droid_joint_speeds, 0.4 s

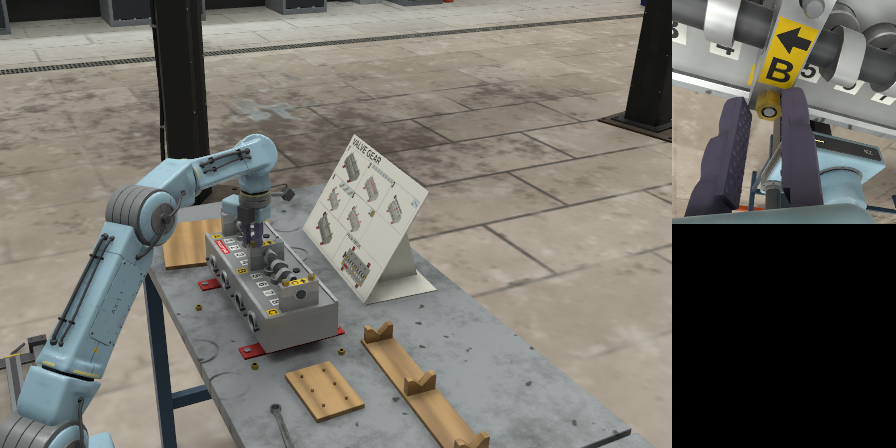R joints -41 41 -9 56 -26 102 149, 554 372 182, -1 -1 -100, 54 -84 0, 20. Torso joints 438. Base. Camera 83 -1005 922, 39 81 -43, 90 -43 1

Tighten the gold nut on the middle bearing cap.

[0.15, 0.05, 0.32, -0.11, -0.23, 0.06, -1.52, 0.72, 0.000, 0.000, 0.000, 0.000]
